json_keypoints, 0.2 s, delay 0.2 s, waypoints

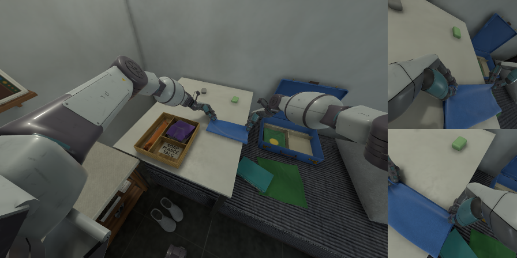R 859 -94 32, -49 25 -83, 87 17 -46, 0, tips 21 50 154, 32 65 156, 7 62 153. L 860 149 38, -29 -82 -49, -91 9 40, 0, tips 18 -48 153, 30 -63 154, 4 -63 156. Base. Head 22 49. Camera 172 29 690, 61 25 -75, 37 -93 0
{"right": {"points": [918.2, -124.2, 131.9, 850.4, -95.5, 36.6, 867.8, -92.2, 27.3], "thumb": [21.5, 49.9, 154.2], "index": [31.9, 64.8, 155.6], "middle": [6.6, 61.7, 153.3]}, "left": {"points": [895.4, 247.4, 97.1, 851.0, 149.8, 42.3, 869.3, 148.1, 34.3], "thumb": [18.1, -48.1, 153.0], "index": [30.4, -62.6, 154.4], "middle": [3.8, -63.1, 156.2]}, "base": [0.0, 0.0, 0.000], "head": [0.383, 0.849]}

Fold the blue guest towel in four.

{"right": {"points": [917.0, -124.7, 132.4, 850.3, -95.6, 36.4, 868.0, -92.3, 27.3], "thumb": [24.8, 79.0, 141.6], "index": [28.5, 44.5, 146.5], "middle": [6.7, 56.4, 149.8]}, "left": {"points": [895.7, 247.5, 98.5, 851.6, 149.9, 43.5, 869.9, 148.2, 35.6], "thumb": [24.5, -74.5, 142.4], "index": [29.0, -46.7, 146.9], "middle": [6.6, -52.8, 149.8]}, "base": [0.0, 0.1, 0.000]}
